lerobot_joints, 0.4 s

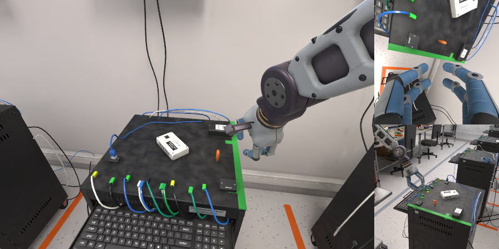R joints -15 -6 137 -17 19 8, 690 88 1128, 52 4 -85, 79 35 50, 28, tips 18 -23 146, 18 20 146, -18 20 146, -18 -20 146. Torso joints 450. Camera 281 203 1441, 83 12 -55, 14 -99 0
{"j1.pos": -14.8, "j2.pos": -6.2, "j3.pos": 136.6, "j4.pos": -16.8, "j5.pos": 19.2, "j6.pos": 7.9, "grip.pos": 22, "thumb_x.pos": 18.4, "thumb_y.pos": -23.3, "thumb_z.pos": 146.0, "index_x.pos": 18.4, "index_y.pos": 20.2, "index_z.pos": 145.9, "middle_x.pos": -18.4, "middle_y.pos": 20.2, "middle_z.pos": 145.9, "ring_x.pos": -18.4, "ring_y.pos": -20.2, "ring_z.pos": 145.9, "t1.pos": 450.0}

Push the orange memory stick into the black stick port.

{"j1.pos": -19.2, "j2.pos": 1.7, "j3.pos": 131.8, "j4.pos": -21.7, "j5.pos": 20.2, "j6.pos": -4.8, "grip.pos": 24, "thumb_x.pos": 18.4, "thumb_y.pos": -22.5, "thumb_z.pos": 145.6, "index_x.pos": 18.4, "index_y.pos": 23.4, "index_z.pos": 146.3, "middle_x.pos": -18.4, "middle_y.pos": 23.4, "middle_z.pos": 146.3, "ring_x.pos": -18.4, "ring_y.pos": -23.4, "ring_z.pos": 146.3, "t1.pos": 450.0}
